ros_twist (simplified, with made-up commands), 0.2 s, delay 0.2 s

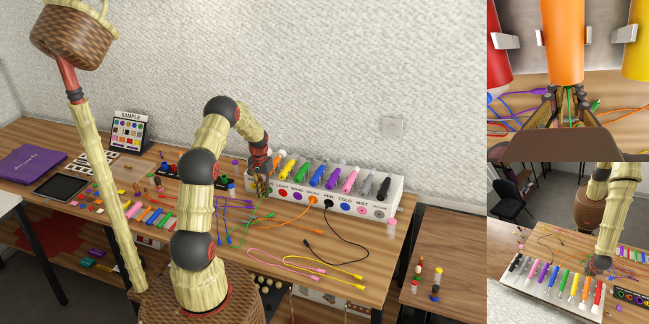R 682 119 56, 1 0 -100, 0 -100 0, 12. Base. Camera -702 -671 1319, 70 44 -57, 46 -88 -11

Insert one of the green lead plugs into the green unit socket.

twist: {linear: {x: 0.021, y: 0.001, z: 0.000}, angular: {x: 0.00, y: -0.04, z: 0.04}}
gripper: {position: 0.000}
cmd_vel: {linear: {x: 0.000, y: 0.000}, angular: {z: 0.00}}
